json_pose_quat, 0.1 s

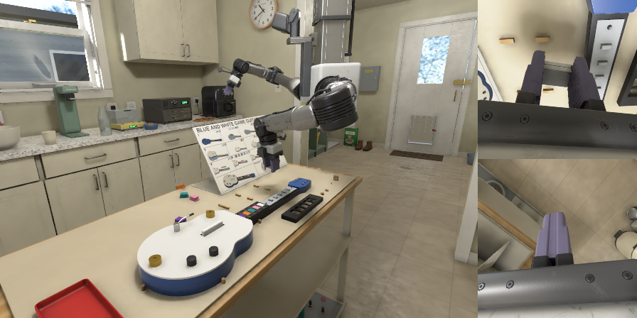R 479 -361 398, 52 2 -85, 10 -99 4, 0. L 308 278 118, -14 -10 -98, -57 82 0, 29. Base. Camera 469 1278 436, -3 -96 -27, -100 4 -3
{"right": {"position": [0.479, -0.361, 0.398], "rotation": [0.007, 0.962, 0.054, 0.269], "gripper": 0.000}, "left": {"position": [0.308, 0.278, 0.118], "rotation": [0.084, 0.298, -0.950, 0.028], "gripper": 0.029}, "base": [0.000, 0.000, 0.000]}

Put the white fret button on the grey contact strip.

{"right": {"rotation": [0.007, 0.961, 0.054, 0.270]}, "left": {"rotation": [0.084, 0.298, -0.950, 0.027], "gripper": 0.000}, "base": [0.004, -0.004, 0.102]}
